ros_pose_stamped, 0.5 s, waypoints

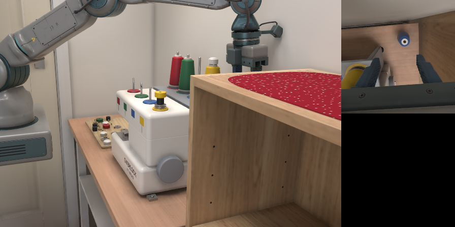R 627 -401 975, 9 -1 -100, 1 -100 1, 63. Camera 114 -1116 1160, 38 88 -27, 92 -39 2
pose: {position: {x: 0.6266, y: -0.4010, z: 0.9750}, orientation: {x: 0.999, y: 0.004, z: 0.046, w: 0.004}}
gripper: {position: 0.0633}

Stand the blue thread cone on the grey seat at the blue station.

pose: {position: {x: 0.6263, y: -0.4252, z: 0.8265}, orientation: {x: 0.999, y: 0.005, z: 0.050, w: 0.004}}
